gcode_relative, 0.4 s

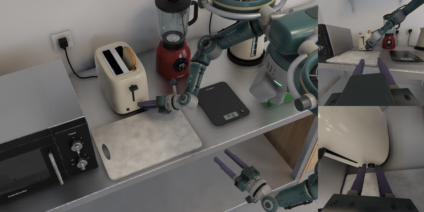R 481 -329 44, 56 -67 -50, -68 -2 -73, 29. L 336 58 88, 24 -97 0, -97 -24 4, 40. Camera 828 695 1185, -26 -63 -73, -91 40 -3

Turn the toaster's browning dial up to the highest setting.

T1 G91 G1 X2.3 Y-0.1 Z0.6 A-0.7 B23.0 C-0.3 S28.5
